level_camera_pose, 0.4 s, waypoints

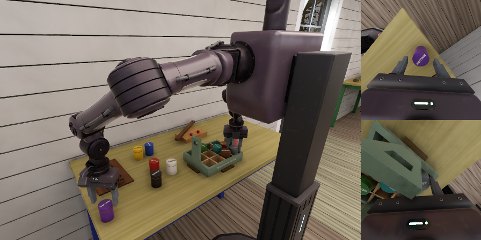R 269 509 895, 0 100 0, 99 0 -14, 45. L -255 499 527, 0 100 0, -99 0 15, 68. Base. Camera 575, 0 37 93, 100 0 0
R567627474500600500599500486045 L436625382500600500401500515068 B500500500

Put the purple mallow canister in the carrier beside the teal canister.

R567627474500600500599500486060 L436630382500600500401500515068
